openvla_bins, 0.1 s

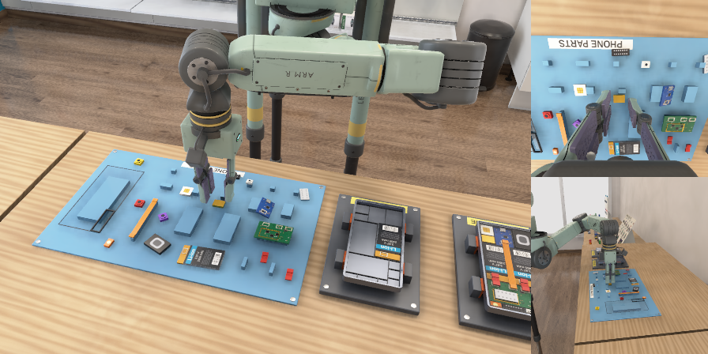R -84 22 785, 0 76 66, 97 16 -19, 28. Camera 1433, 0 -75 -66

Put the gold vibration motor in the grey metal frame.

128 131 130 128 127 127 59
